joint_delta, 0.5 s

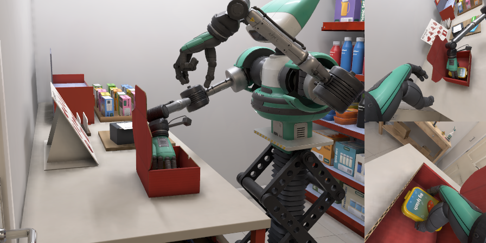R joints 70 4 -73 63 84 -61 -40, 496 148 903, 0 0 -100, 1 100 0, 78, tips 16 5 124, 24 101 125, 6 95 125, -11 43 56, -22 42 51. L joints 95 73 -53 89 109 -90 -23, 471 355 1246, 5 -6 -100, -70 71 -8, 50, tips 15 -14 124, 24 -79 125, 6 -80 125, -10 -40 66, -22 -39 60. Torso joints 295. Base. Camera 789 1403 1379, -25 -94 -22, -97 26 1

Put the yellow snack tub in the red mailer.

R511503506512501488513512t500492500i500506499m500508500r500499501l500499501 L500500500500500500500499t500500500m500501500r500500500l500500500 B500500500
